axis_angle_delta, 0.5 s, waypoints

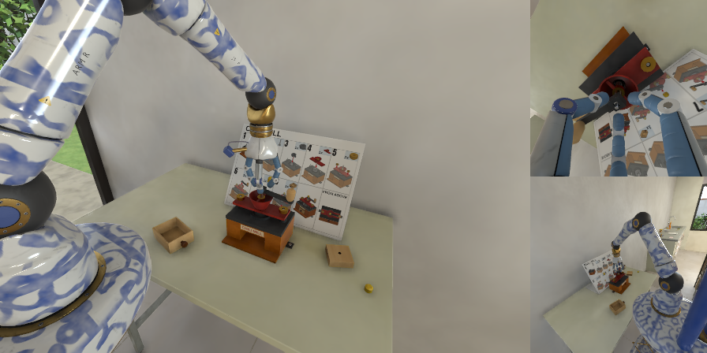R 522 -129 187, 0 -4 -100, 93 38 -2, 32, tips 0 -24 146, 21 12 146, -21 12 146. Base. Camera 7 -428 530, 77 43 -47, 50 -86 3

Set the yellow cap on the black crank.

position: 0.0 -4.7 5.8; rotation: -0.60 -0.72 0.36 2.8; gripper: 3.1; thumb: 0.0 0.0 0.1; index: 0.1 0.0 0.0; middle: 0.0 0.1 0.0
base: 0.0 0.0 0.0
